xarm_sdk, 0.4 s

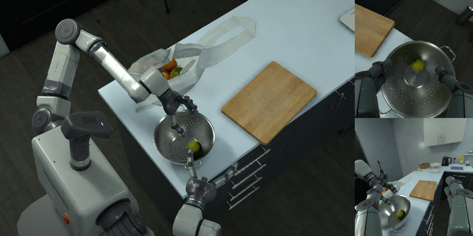R 421 -269 374, 84 54 -7, 54 -84 -6, 126, tips 0 -75 146, 12 74 147, -12 74 147. L 505 -23 196, 25 -50 -83, -86 -51 5, 89, tips 0 54 146, 12 -53 147, -12 -53 147. Camera -11 -750 1722, 28 43 -86, 80 -59 -4
right.set_servo_cartesian([421.4, -268.8, 373.8, -138.9, -84.7, -8.6])
right.set_gripper_position(850)
right.move_thumb(0.0, -74.9, 145.6)
right.move_index(11.5, 73.6, 146.7)
right.move_middle(-11.5, 73.6, 146.7)
left.set_servo_cartesian([504.9, -23.4, 196.3, 176.5, -33.8, -57.1])
left.set_gripper_position(601)
left.move_thumb(0.0, 53.6, 145.9)
left.move_index(11.5, -52.6, 146.9)
left.move_middle(-11.5, -52.7, 147.0)

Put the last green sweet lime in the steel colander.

right.set_servo_cartesian([422.3, -268.0, 373.8, -139.6, -84.7, -7.8])
left.set_servo_cartesian([542.6, 69.7, 199.3, 172.1, -32.5, -62.4])
left.set_gripper_position(629)
left.move_thumb(0.0, 55.3, 145.7)
left.move_index(11.5, -54.9, 146.6)
left.move_middle(-11.5, -54.9, 146.8)
